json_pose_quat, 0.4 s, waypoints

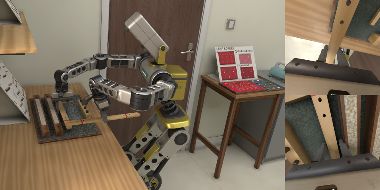R 570 -10 31, -1 2 -100, 99 17 0, 41. L 361 191 82, -21 -4 -98, 18 -98 0, 29. Base. Camera 556 1514 798, -26 -88 -39, -97 24 9
{"right": {"position": [0.570, -0.010, 0.031], "rotation": [0.010, -0.643, -0.766, -0.006], "gripper": 0.041}, "left": {"position": [0.361, 0.191, 0.082], "rotation": [0.009, 0.990, 0.090, -0.107], "gripper": 0.029}, "base": [0.000, 0.000, 0.000]}

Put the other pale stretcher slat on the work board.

{"right": {"rotation": [0.004, -0.643, -0.766, -0.008], "gripper": 0.001}, "left": {"gripper": 0.019}}
